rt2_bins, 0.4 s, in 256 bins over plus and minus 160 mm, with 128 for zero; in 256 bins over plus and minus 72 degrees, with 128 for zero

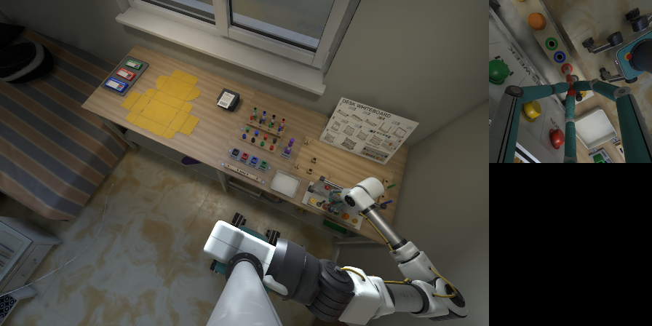R 402 -302 150, -4 10 -99, -47 87 11, 8, tips 0 -9 199, 9 5 200, -10 6 201. Base. Camera 25 13 1253, 33 16 -93, 42 -91 -1

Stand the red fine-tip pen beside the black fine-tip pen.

0 127 128 121 128 128 128 255 128 128 128 128 128 128 128 128 128 128 128 128
